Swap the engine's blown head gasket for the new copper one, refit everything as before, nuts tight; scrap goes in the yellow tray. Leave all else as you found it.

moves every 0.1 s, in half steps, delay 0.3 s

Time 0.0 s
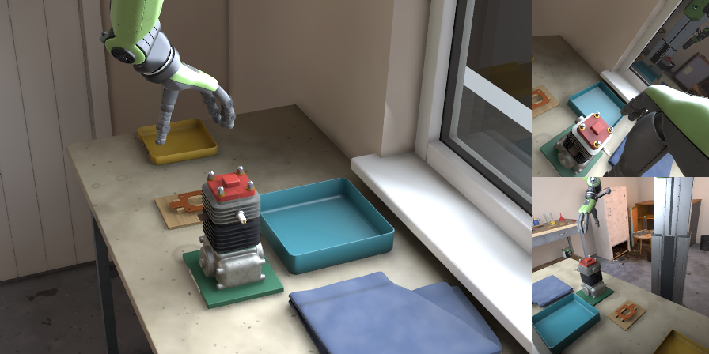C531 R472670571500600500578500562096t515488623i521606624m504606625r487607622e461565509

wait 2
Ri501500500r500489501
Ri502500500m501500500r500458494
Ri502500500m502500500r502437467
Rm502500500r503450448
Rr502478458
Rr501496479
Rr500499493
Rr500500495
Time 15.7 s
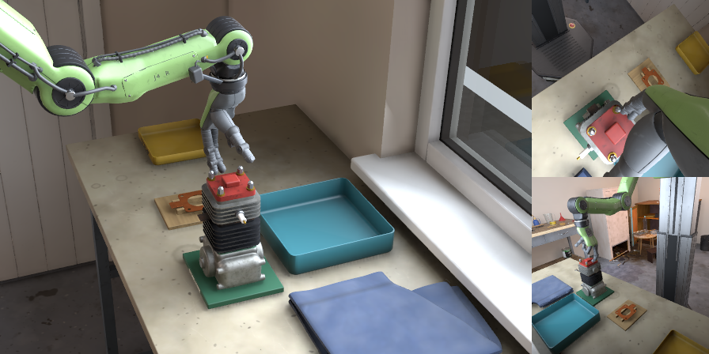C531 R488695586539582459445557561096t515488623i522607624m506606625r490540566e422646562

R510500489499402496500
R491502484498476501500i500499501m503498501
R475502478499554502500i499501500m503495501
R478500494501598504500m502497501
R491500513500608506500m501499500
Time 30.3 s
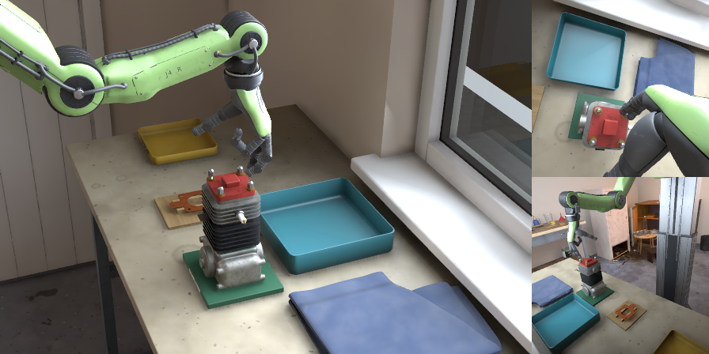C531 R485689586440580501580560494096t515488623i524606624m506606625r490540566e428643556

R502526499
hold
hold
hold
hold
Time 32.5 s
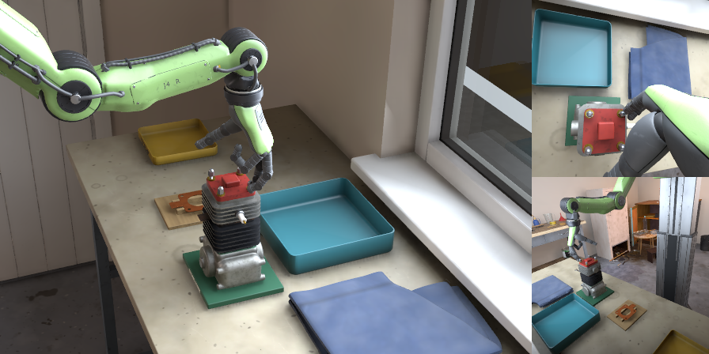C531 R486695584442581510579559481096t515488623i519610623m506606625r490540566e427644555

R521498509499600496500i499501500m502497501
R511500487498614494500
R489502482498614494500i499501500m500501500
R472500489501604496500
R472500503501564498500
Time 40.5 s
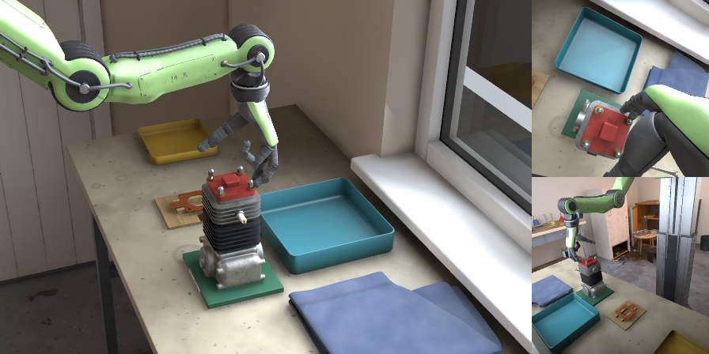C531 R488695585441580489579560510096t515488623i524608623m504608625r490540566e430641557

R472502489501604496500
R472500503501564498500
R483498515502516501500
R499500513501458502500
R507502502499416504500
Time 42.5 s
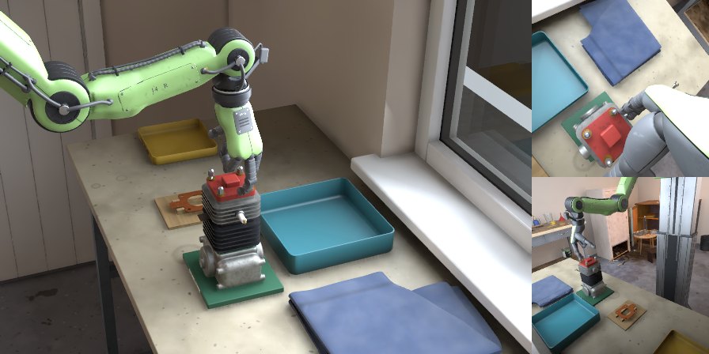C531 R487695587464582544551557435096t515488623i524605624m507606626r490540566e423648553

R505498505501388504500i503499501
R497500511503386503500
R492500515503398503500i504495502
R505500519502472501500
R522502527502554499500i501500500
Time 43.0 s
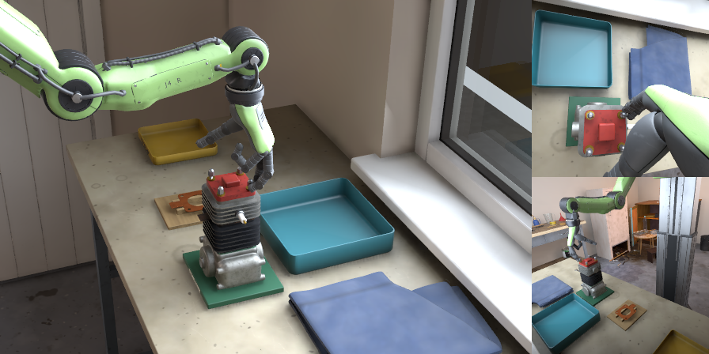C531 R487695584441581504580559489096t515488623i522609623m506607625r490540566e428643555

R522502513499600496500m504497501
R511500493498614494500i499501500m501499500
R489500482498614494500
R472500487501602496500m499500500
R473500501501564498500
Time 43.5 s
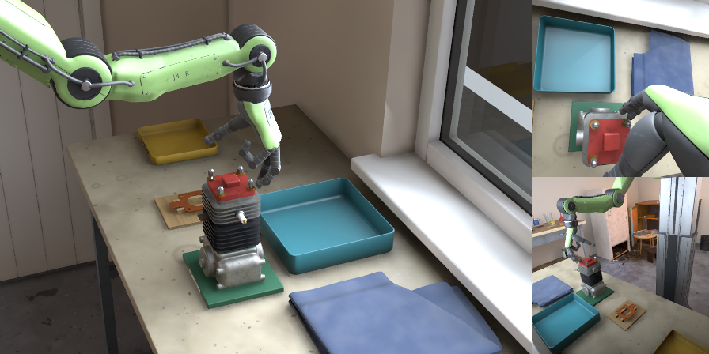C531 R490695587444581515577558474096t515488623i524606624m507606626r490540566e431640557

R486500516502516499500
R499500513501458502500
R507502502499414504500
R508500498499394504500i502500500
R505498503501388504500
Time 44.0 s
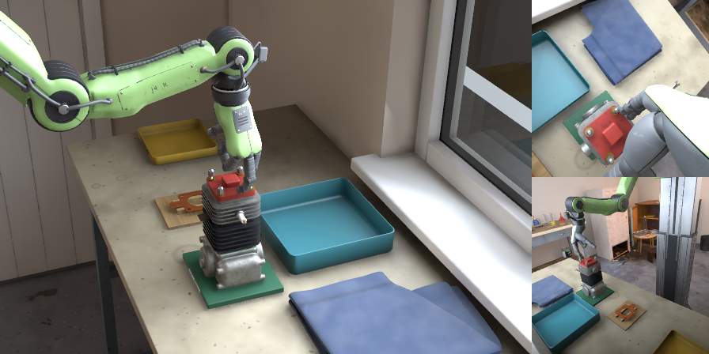C531 R486695588462582543554557438096t515488623i523605624m506606625r490540566e423648553

R497500511503386503500i507500501
R493502519503398503500
R504500524502472501500i504497501
R520502530502554499500i500500501m503499500
R522502511499600496500i499500500m503498500
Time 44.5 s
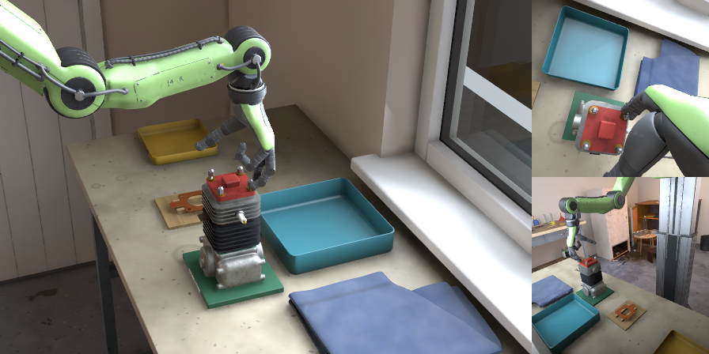C531 R487695584441580493580559505096t515488623i524607624m503607625r490540566e428643556

R511500489498614494500i498500500
R489500482498614494500
R472500489501602496500
R474500503501562498500
R485500514502516499500
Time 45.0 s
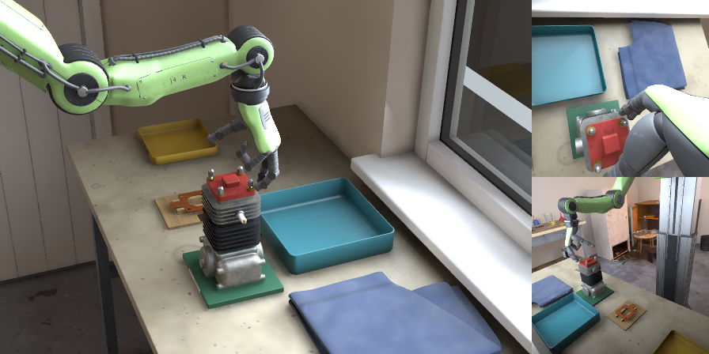C531 R490695586449582527570557458096t515488623i524604625m507606625r490540566e429642556

R501500510501460502500
R508502500497416505500
R508500500499394504500
R505500505501388504500i503502499
R499500513503386503500i506501500
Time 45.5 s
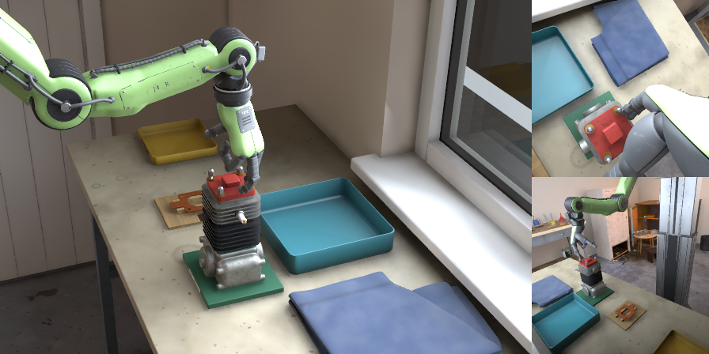C531 R486695587455582536562557446096t515488623i521604625m507606625r490540566e423647554

R493500519503398503500i507499501
R504500522502472501500i504499500
R517500526502554499500i501500500
R520500507499600496500i499501500m501498501
R513500486498606494500
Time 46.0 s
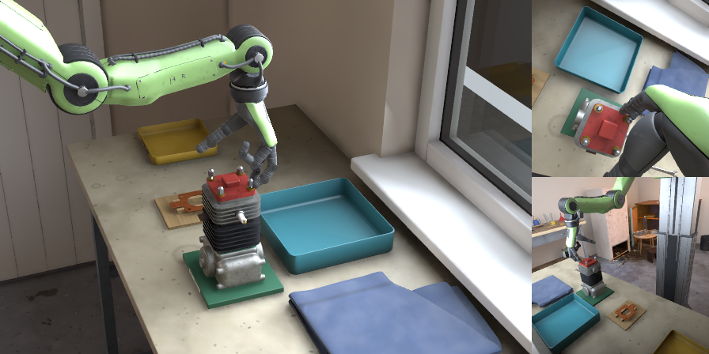C531 R487695584442580486579560514096t515488623i525606624m505609624r490540566e429642556

R504500484499570496500m499500500
R500500494499528498500
Ri499500500
hold
R498500501500506500500
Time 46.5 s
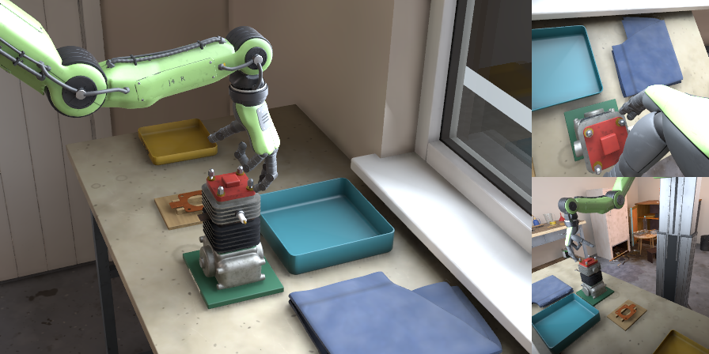C531 R491695586448582525571557460096t515488623i524606624m507606625r490540566e429642555

R486500495499542498500
R471500493501576498500
R473500501501560498500
R487498512502516499500
R501500510501458502500
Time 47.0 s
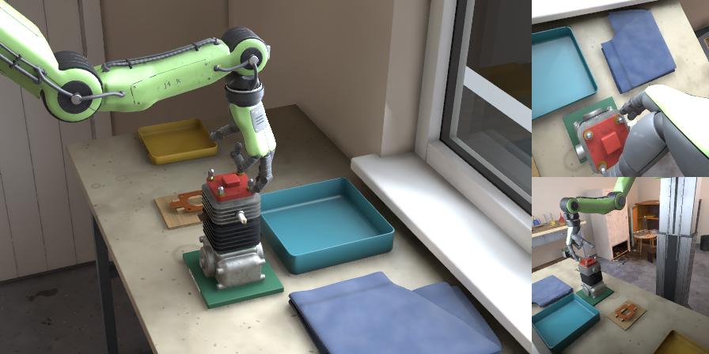C531 R489695586456582536561557445096t515488623i523606624m506606625r490540566e427644554

R507502502497414505500
R508500500499394504500
R505500505501390504500i503499500
R496500507501388504500i503497501
R491498506501402504500i502497501
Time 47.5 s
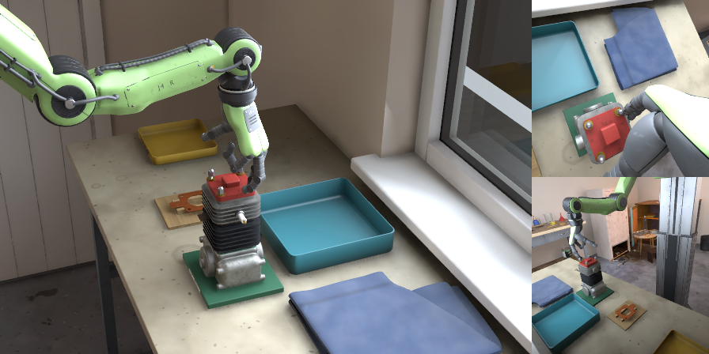C531 R487695585448581526570558459096t515488623i520607623m506606625r490540566e425646554

R506500515502474501500i501500500m502497501
R522500519501556498500
R524500504499602496500
R513500488498608494500
R505500486499570496500
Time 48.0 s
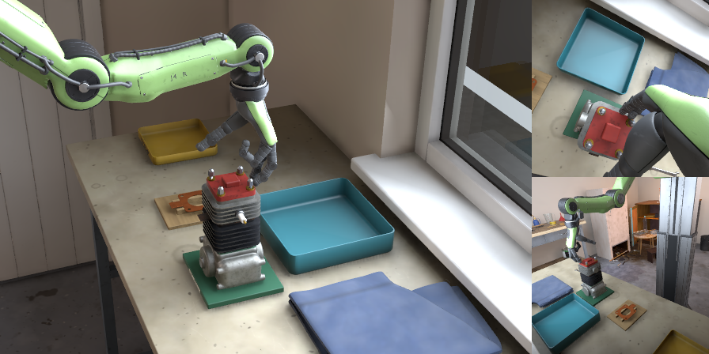C531 R488695586441580492580560506096t515488623i524605624m506607625r490540566e430641557

Rm500501500
R500498500500504500500
hold
hold
R497484497500484500500
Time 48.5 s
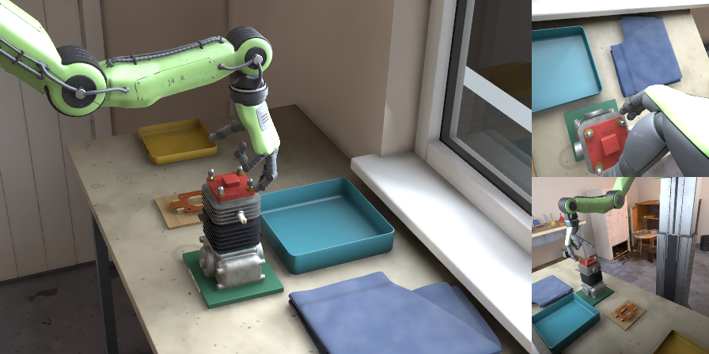C531 R491695586449582526571557458096t515488623i524606624m507606625r490540566e429642555

R495468495501468502500
R490468503501448502500
R489480511501430504500
R488492518502416506500
R491498519503412505500
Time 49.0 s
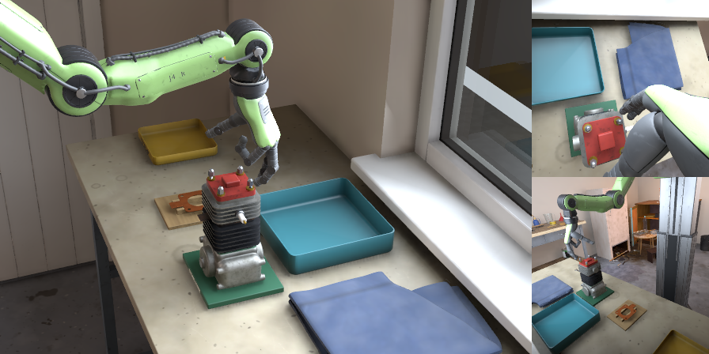C531 R490691585445582518576558469096t515488623i524606624m507607626r490540566e429642555

R492500517503408503500
R494498516505408503500
R496498516504410501500
R500500515504412501500
R502510514504424501500
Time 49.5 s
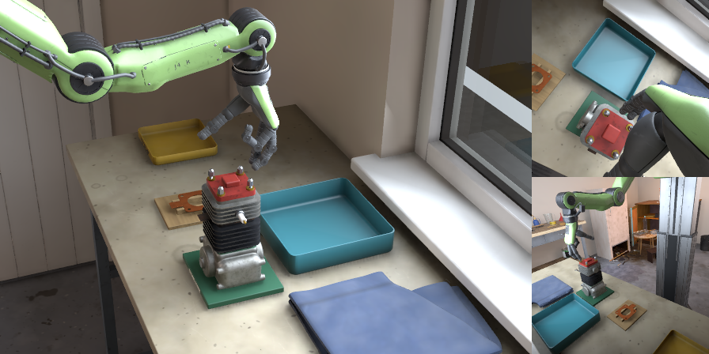C531 R487689588445580475573560532096t515488623i524606624m507607626r490540566e431639560

R503520512502440501500
R502526506502466499500
R501526502502488499500
R498520501500498500500
hold
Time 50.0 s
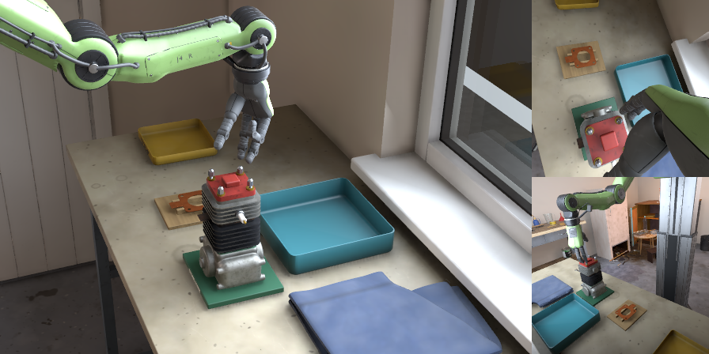C531 R489692590471580448536559572096t515488623i524606624m507607626r490540566e432635564

hold
hold
R503500487498548499500
R505500474495588497500
R497500474496568499500
R486500485498518501500
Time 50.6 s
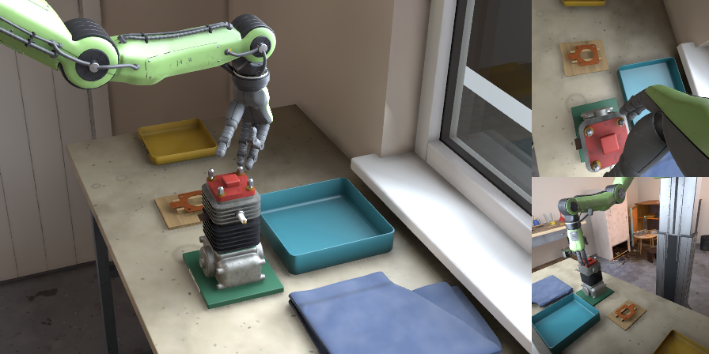C531 R489695590472581448534559573096t515488623i524606624m507607626r490540566e432635565

R489500497501458502500
R501500504502412501500
R503502505502390501500
R497502505504386501500i503498501
R490502503502384501500i507497502
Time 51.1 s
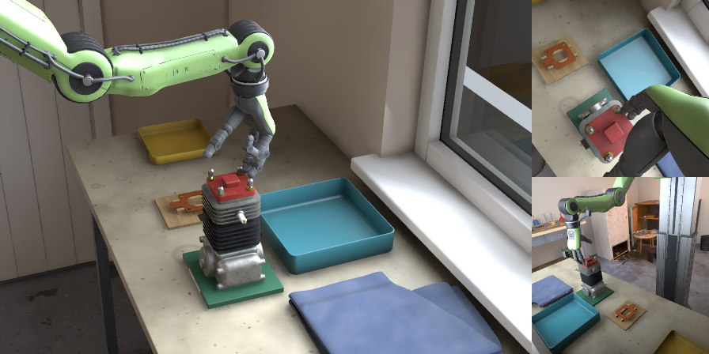C531 R487695586459580456555560558096t515488623i522607623m507607625r490540566e431639561

R482502501501398502500i509496502
R472500510501470504500i509491504
R473498522500550506500i501498501m503496501
R497498521499596504500i499501500m502497500
R518502514497612503500m500499500
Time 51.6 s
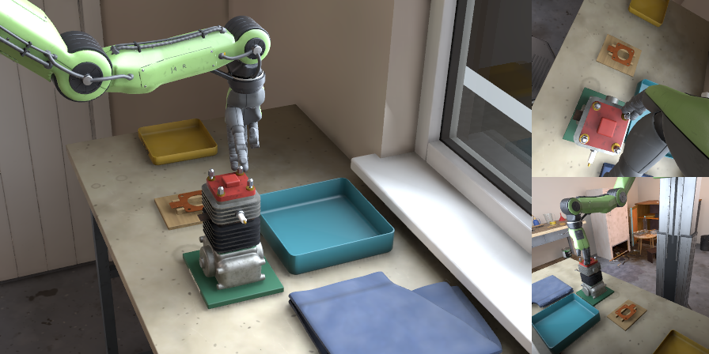C531 R492695586512582443485558580096t515488623i524607624m503610625r490540566e428640563

R520502497494616502500i499501500
R509498481494608500500
R492498479496570499500
R481500484499520498500
R489502497502458499500
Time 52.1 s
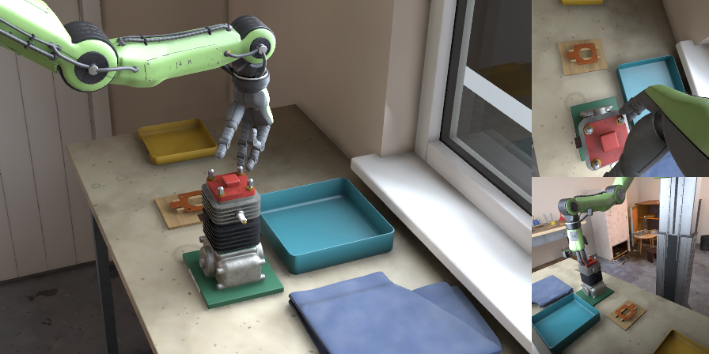C531 R489695589467580450543560568096t515488623i524605624m506606625r490540566e432636564

R503502503502412501500
R504502507502390501500
R497502505502384501500i503498501
R491502498502384501500i504495502
R490500492501400502500i504492503
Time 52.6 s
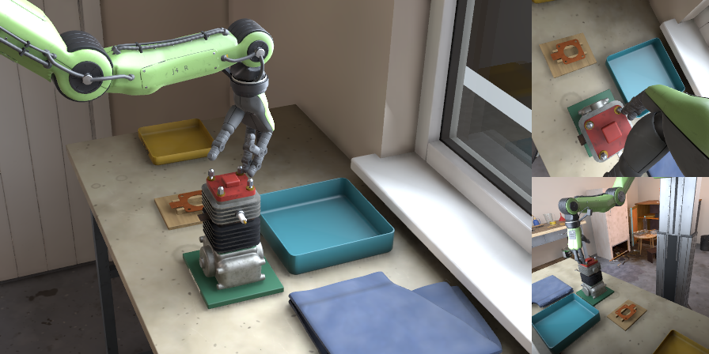C531 R489695585467580450544559567096t515488623i520608623m506606625r490540566e431638561

R483500507501472504500i503496501
R479500522502550506500i501501500m503495501
R497498526499598504500m502497501
R514500515497612503500m501499500
R519498495494616502500i499500500m501500500
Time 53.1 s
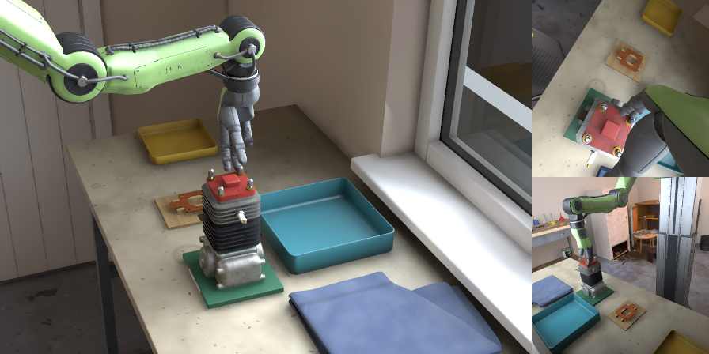C531 R489695586511582443484558580096t515488623i524604625m505608625r490540566e427640563

R511500478494610500500
R496498478498570499500
R484500486499520498500
R489500497502458499500
R499500504502412501500
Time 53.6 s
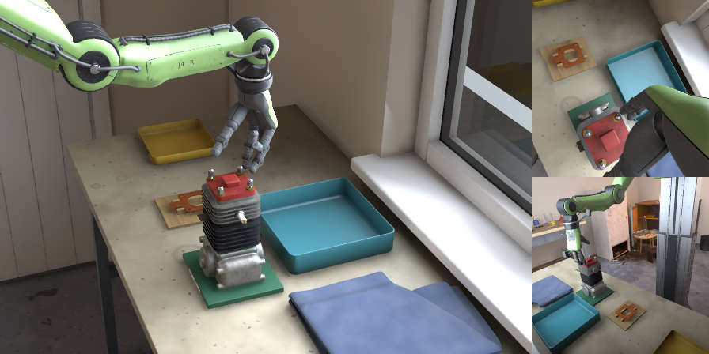C531 R489695588458580457555561558096t515488623i524606624m507606625r490540566e433636562

R504502507502390501500
R499502504502384501500i503497501
R491502496502384501500i506496502
R490500492502400501500i506493503
R481502507501472504500i502497501
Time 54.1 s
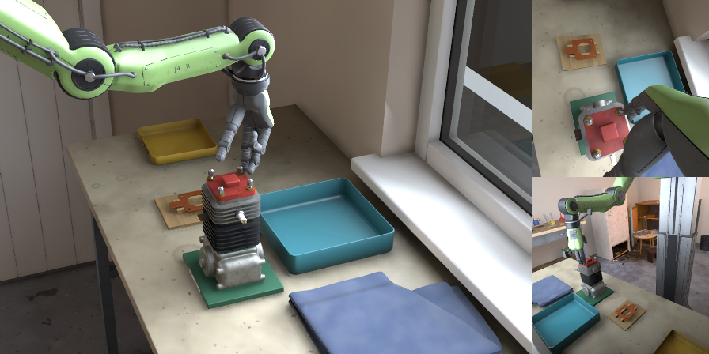C531 R489695586473581447537559572096t515488623i519608623m507606625r490540566e431638562

R479502522502552506500i499500500m503495501
R498500523499598504500
R516500514497612503500i499503499
R519498495494616502500
R509498479494610500500
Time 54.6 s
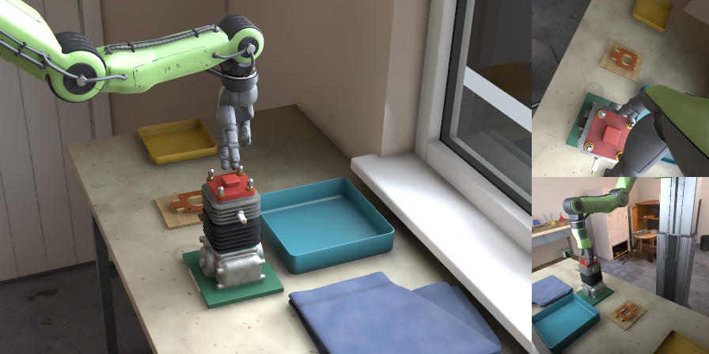C531 R488695588502582443495557582096t515488623i525603625m506607625r490540566e428640564

R494498477496570499500
R484500486499518498500
R489500499502458499500
R501500504502412501500
R503502505502390501500
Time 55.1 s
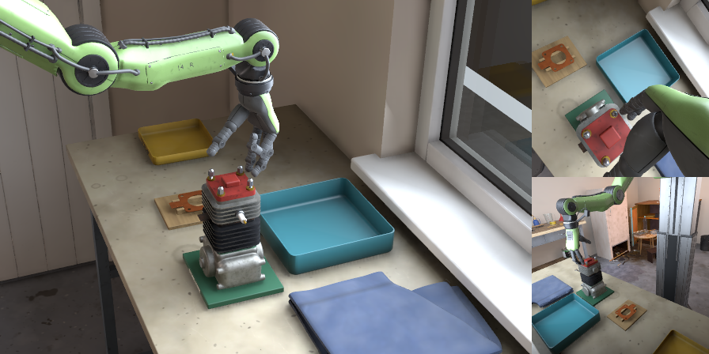C531 R488695587454579461561561551096t515488623i524606624m506606625r490540566e432637561

R497502505502386501500i503498501
R490502501502384501500i507497501
R486502495501398502500i507493503
R481500505501472504500
R479502520502550506500i499500500
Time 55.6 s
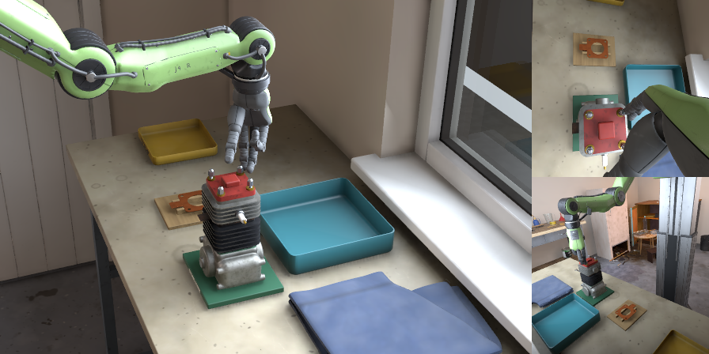C531 R491695586490581442514558580096t515488623i518611622m506606625r490540566e430638563

R498500523499596504500
R516500514497612503500
R519498495494618500500i500501500
R509500479494610500500
R494500479496570499500
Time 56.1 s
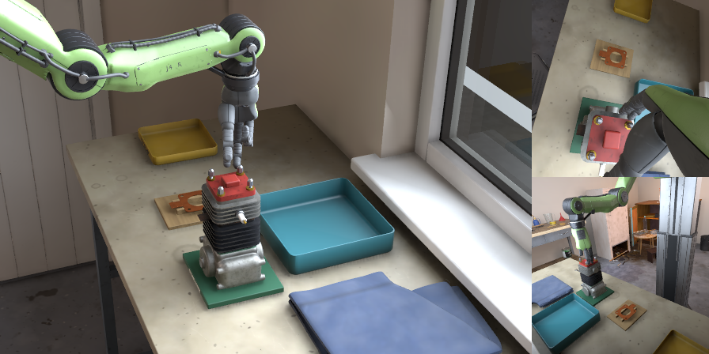C531 R487695588496582443503557582096t515488623i524604625m506606625r490540566e429638565

R484498486499518498500
R489500499502458499500
R501500504502412501500
R503502505502390501500
R497502505502384501500i503498501
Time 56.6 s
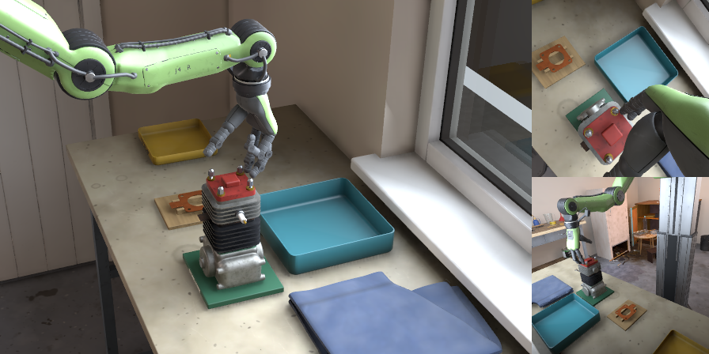C531 R487695586454580461561560552096t515488623i524606624m506606625r490540566e431638561

R490502501502384501500i507497501
R484502496501398502500i508494503
R481500507501472504500i504495502m502499500
R479502520500552506500i499500500m503496501
R500500523499598504500m501498501
